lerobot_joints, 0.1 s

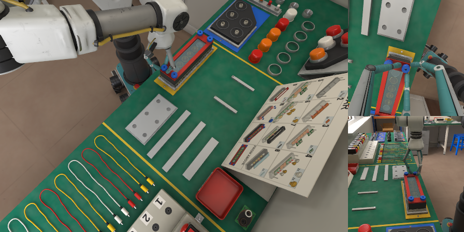R joints 117 18 -108 118 -78 71 90, 349 43 861, 0 0 -100, -100 -10 0, 31, tips 0 -22 199, 19 10 199, -17 14 199. Torso joints 254. Base. Camera 757 -139 1483, -31 17 -93, 50 87 -1
{"j1.pos": 117.4, "j2.pos": 17.5, "j3.pos": -107.8, "j4.pos": 118.4, "j5.pos": -78.0, "j6.pos": 71.4, "j7.pos": 90.4, "grip.pos": 18, "thumb_x.pos": 0.0, "thumb_y.pos": -21.8, "thumb_z.pos": 198.9, "index_x.pos": 18.9, "index_y.pos": 10.1, "index_z.pos": 198.8, "middle_x.pos": -17.4, "middle_y.pos": 13.6, "middle_z.pos": 198.8, "t1.pos": 253.8, "forward.pos": 0.0, "left.pos": 0.0, "turn_left.pos": 0.0}

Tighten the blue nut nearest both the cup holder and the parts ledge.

{"j1.pos": 117.4, "j2.pos": 17.5, "j3.pos": -107.8, "j4.pos": 118.4, "j5.pos": -78.0, "j6.pos": 71.4, "j7.pos": 90.4, "grip.pos": 19, "thumb_x.pos": 0.0, "thumb_y.pos": -23.6, "thumb_z.pos": 199.9, "index_x.pos": 20.1, "index_y.pos": 11.4, "index_z.pos": 199.8, "middle_x.pos": -19.8, "middle_y.pos": 12.1, "middle_z.pos": 199.7, "t1.pos": 253.8, "forward.pos": 0.1, "left.pos": 0.1, "turn_left.pos": 0.0}
